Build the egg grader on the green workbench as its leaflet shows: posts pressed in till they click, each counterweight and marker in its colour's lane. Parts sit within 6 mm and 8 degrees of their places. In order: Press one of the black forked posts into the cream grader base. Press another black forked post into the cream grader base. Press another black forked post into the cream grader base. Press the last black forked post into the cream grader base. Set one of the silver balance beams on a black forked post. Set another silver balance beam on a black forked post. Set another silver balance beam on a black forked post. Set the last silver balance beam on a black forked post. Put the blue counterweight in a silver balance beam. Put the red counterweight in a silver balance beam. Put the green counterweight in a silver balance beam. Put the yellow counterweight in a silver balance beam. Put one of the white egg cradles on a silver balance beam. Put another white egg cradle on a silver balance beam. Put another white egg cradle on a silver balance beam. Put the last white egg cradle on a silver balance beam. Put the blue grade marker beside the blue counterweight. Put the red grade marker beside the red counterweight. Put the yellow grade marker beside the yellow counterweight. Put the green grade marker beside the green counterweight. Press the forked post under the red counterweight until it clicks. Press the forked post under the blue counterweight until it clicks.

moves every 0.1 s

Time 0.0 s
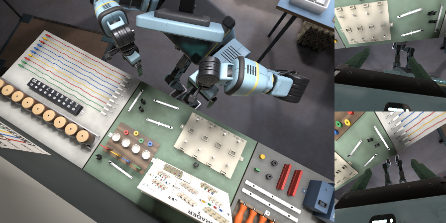C572 R458709379500600500435500576110e427669447 L535697334500600500434500575110e610660328

hold
R500497500e497505497 L500497500
R500490500e494510492 L501490501e500493499
R501481500e494508489 L501482501e500487498
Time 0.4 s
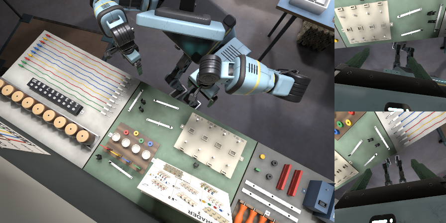C572 R458706379500600500435500576110e426671446 L535694334500600500434500575110e610658328

R501475500499500501500e497503489 L500476500499500501500e501481500
R501472501e499497491 L500473500e501478502
R500477501e501493494 L501477501e501478502
R500480500e502490496 L501479501e501478502
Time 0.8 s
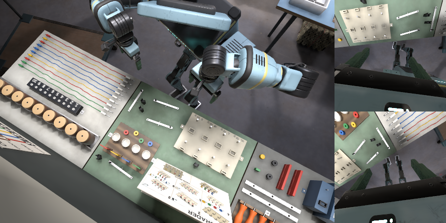C572 R459696379499600499435500576110e425670442 L535684335499600499434500575110e610649328

R500480499e503490496 L500479500e501477502
R500479500e503490496 L499480499e501476502
R500483500e503491497 L499483499e501476502
R499492499501500499500e502496498 L499490499501500499500e500480500
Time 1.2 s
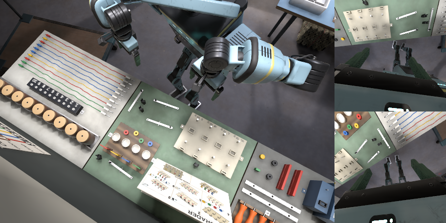C572 R459687379499600499435500576110e426666440 L535674334499600500434500575110e610639329

R498500499e500502499 L498498499
Re500505497
R500501500 L500501500
hold
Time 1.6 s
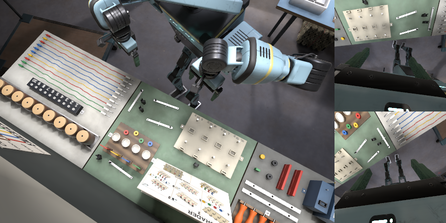C572 R458687379500600500435500576110e426667439 L535675334500600500434500575110e610637329

hold
hold
hold
L499500500501499501500
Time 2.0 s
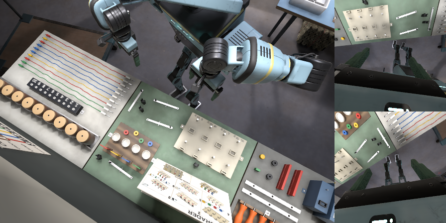C572 R458687379500600500435500576110e426667439 L535675334500600500434500575110e610637329

L498500501502498502500
L497500502503497503500e503500502
L495500503504496505500
L494500504505495506500e506502502
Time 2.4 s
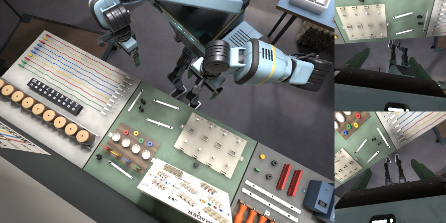C572 R458687379500600500435500576110e426667439 L533675335495600505431493572110e611637329

L493500504506495506500e506501502
L492499505506494507500e507502502
L490498505508492509500e508503502
L489497505509491510500e509504503
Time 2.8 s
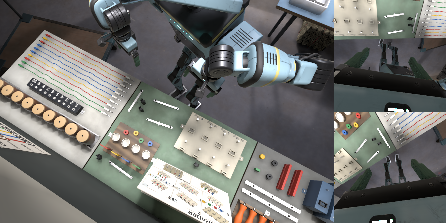C572 R458687379500600500435500576110e427667439 L530675337483598514426478564110e614638330

L488496504510490510500e509504503
L486494504511489511500e510505503
L485491503512488512500e511505503
L484489501513486513500e512506503
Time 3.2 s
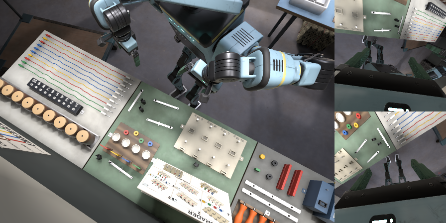C572 R458687379500600500435500576110e427667439 L524672339465590525422457546110e618640331

L484487500515485514500e513507503
L484485498516485515500e513508503
L483481494518484515500e513509503
L483478490519482516500e512510502
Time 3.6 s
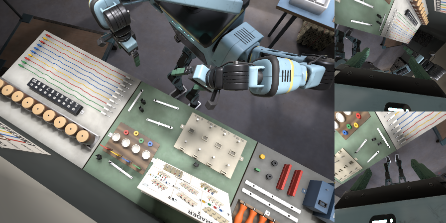C572 R458687379500600500435500576110e426667439 L516664337437570534429431509110e623643333

L484476486520481516500e513511502
L486473482521480517500e513511503
L488472478523480517500e513512502
L491470473525480518500e513513501
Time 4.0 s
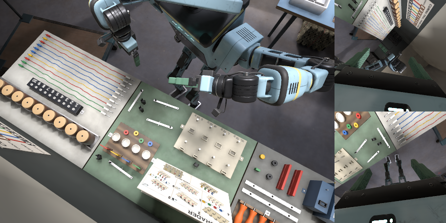C572 R458687379500600500435500576110e426667439 L510652329413539530452420465110e629648334

L493469469527479518500e512515500
L496470466529480518500e510516499
L500470464531481518500e509517498
L503472461533481519500e508518497
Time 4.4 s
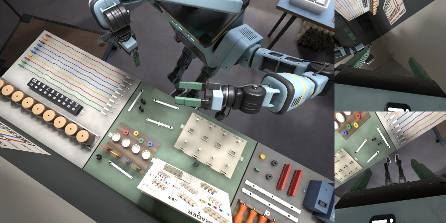C572 R458687379500600500435500576110e426667439 L509639313401504511489438422110e633654333

L506476458534481519500
L509482456536483518500
L512489453538484518500
L514498452538484517500
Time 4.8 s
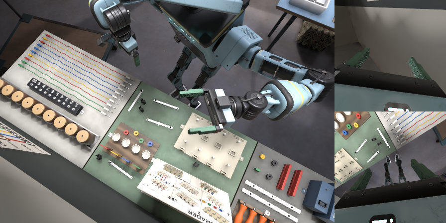C572 R458687379500600500435500576110e426667439 L512633296403481485519483403110e636663331

L515507451540484516500
L515516453541484515500e500516493
L516526456541484514500e499518492
L515536460541484512500e498520491
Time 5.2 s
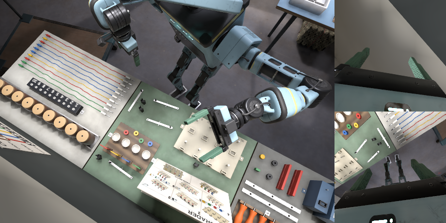C572 R458687379500600500435500576110e427667439 L519640276416481450537546419110e636670328

L514546465543485511500e496521490
L512552473546486512500e495520490
L509551481550487517500e493520489
L502541490551490522500e489520487
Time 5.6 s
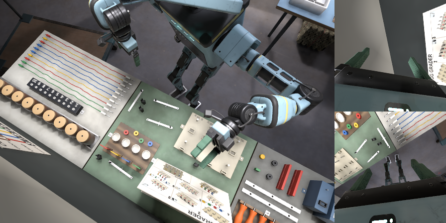C572 R458687379500600500435500576110e427667439 L524661264430509430534591478110e634679323

L495523497547494527500e488518487
L491506502541497529500
L489494504539498531500
L487488505537499531500
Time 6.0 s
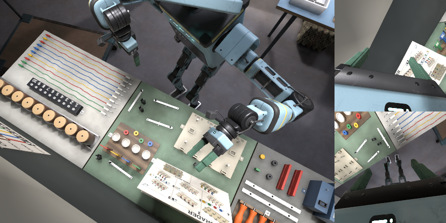C572 R458687379500600500435500576110e427667439 L521665264426523437492590543110e628685319

L486484506536500530500e487510489
L486484506537500528500e488506490
L486486507538500526500e487503490
L485493507539500522500e484503490
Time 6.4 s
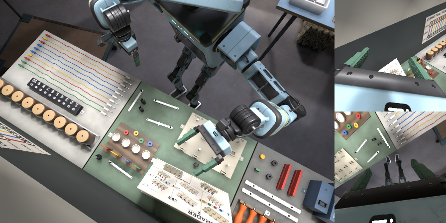C572 R458687379500600500435500576110e427667439 L514659267416522451460535584110e623688314

L485505506539499514500e484502490
L488521503535498503500e484498491
L493535502527497493500e487497493
L498540502522497487500e489496494
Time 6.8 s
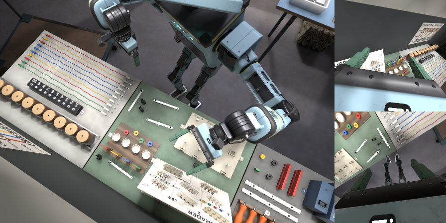C572 R458687379500600500435500576110e427667439 L509669269418543462455493589110e616688311

L502538503519496485500e490494495
L504536504517496484500e490493495
L506533506515496485500e491492496
L509530506515495485500e491492496
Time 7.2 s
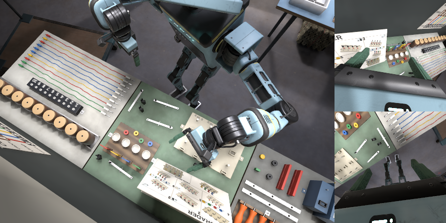C572 R458687379500600500435500576110e427667439 L512684271433569472447482583110e612686309

L511525507514495485500e493491497
L513523507512495485500e492491497
L514520507511495485500e493491497
L515517507510494486500e493491497
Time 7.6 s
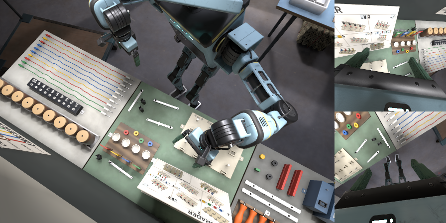C572 R458687379500600500435500576110e427667439 L518694274453586481436481574110e609682308

L516513507509494486500e494492498
Re500499500 L517511506508495487500e495491499
L517509506508495488500e496492501
L516507505507495488500e495492500
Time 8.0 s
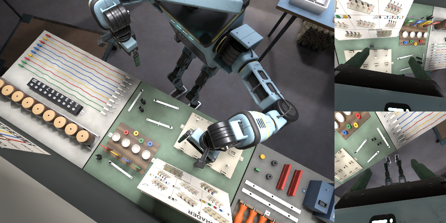C572 R458687379500600500435500576110e426667439 L525698277471595489427485566110e607678308

L515504505506495489500e495491500
L515503505505495490500e497493500
L515503504505495490500e498493501
L514502503504496491500e499494501
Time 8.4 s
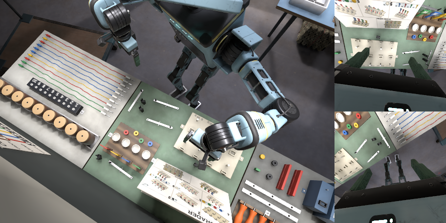C572 R458687379500600500435500576110e427667439 L532700278487599495420492560110e606675308

L513501503504496493500e500496501
L511500503503496494500e500495501
L509499503502497494500e499494501
L508499502502498495500
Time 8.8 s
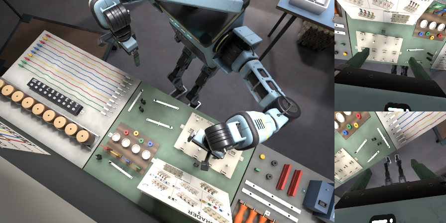C572 R458687379500600500435500576110e427667439 L536699280496600498417498555110e605673308

L507500501502498496500
L505499501501499497500
L503500501501499498500
hold
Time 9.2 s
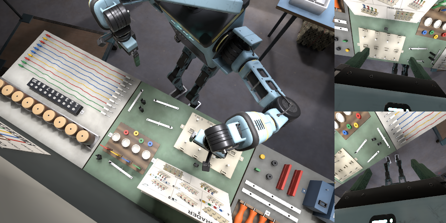C572 R458687379500600500435500576110e427667439 L538699280499600500416500554110e605672308

hold
L500500500
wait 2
R493500513e493491518 L500511498500500500460
R486500527e486485536 L501524495500500500460
R480499537e486480548 L501536492500500499460
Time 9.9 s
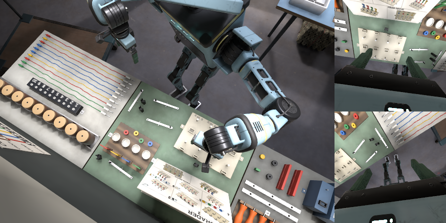C572 R455687384500600500435500576110e424664447 L538704279500600500416500554088e606674308

R477500542e488479556 L501544490500500500460
R475500547e492479563 L501549489500500500469
R474498551e497481566 L501550488499500500500
R472499554e497495564 L501552488
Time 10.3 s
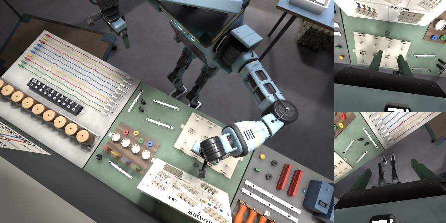C572 R445687404500600499435500576110e420655474 L539725274500600500416500554042e607680307

R471500554e496510558 L501551489
R471500554e498516554 L501552489
R472500552e502517550 L501550489
R474500549e504518546 L501546489
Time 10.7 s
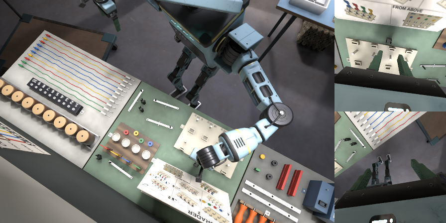C572 R433687428500600499435501576110e419661498 L539748269500600500416500554042e606685307

R477499544e506516539 L501540491
R479499538 L500532494
R483500531 L501525497
R491500518 L500511498
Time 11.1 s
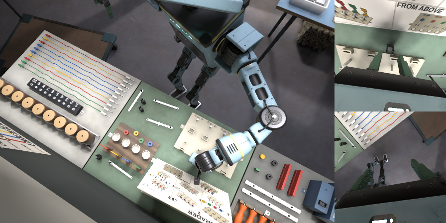C572 R424687445501600499435501576110e422668513 L539762267500600500416500554042e603688305

R497500506
L500500500
L500500500
hold
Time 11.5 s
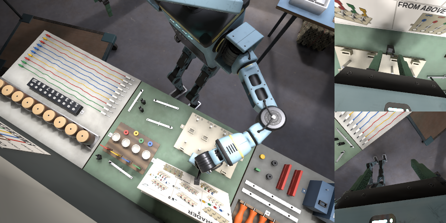C572 R423687446500600500435500576110e422668514 L539763267500600500416500554042e603689305

hold
L500509500500501499500
L500518500500502499500
L499521500
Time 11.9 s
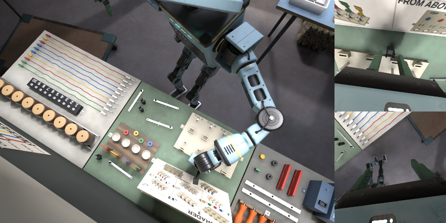C572 R423687446500600500435500576110e422668514 L539768267501600500416501555042e602690305

L499520499e493502498
L500516500
L500510500500500500500
L501507500
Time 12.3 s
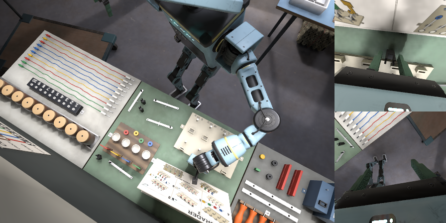C572 R423687446500600500435500576110e422668514 L539774267501600500417501555042e600691304

L500503500500500500460
L500501500500500500460
L500500500500500500463
hold
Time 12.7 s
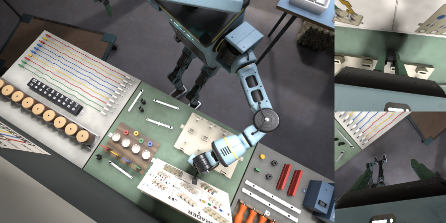C572 R423687446500600500435500576110e422668514 L539774267501600500417501555024e600691304

L500498500
L501488500
L504477501
L514469505
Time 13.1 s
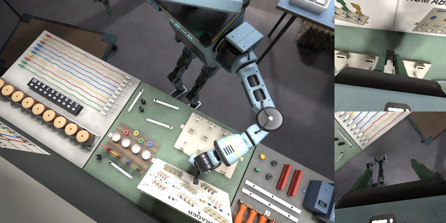C572 R423687446500600500435500576110e422668514 L541768267501600500417501555024e602690305

L526467509500499500500
L539474512500498500500
L549483515501498500500
L553491516501498500500
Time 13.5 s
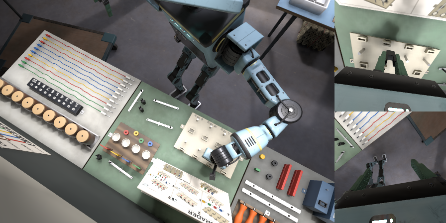C572 R423687446500600500435501576110e422668514 L559757272500600500415500553024e620689313

L554497517500498499500
L554502517500498499500e542511535
L554505517501498500500e539514537
L546509515501498500500e531511532
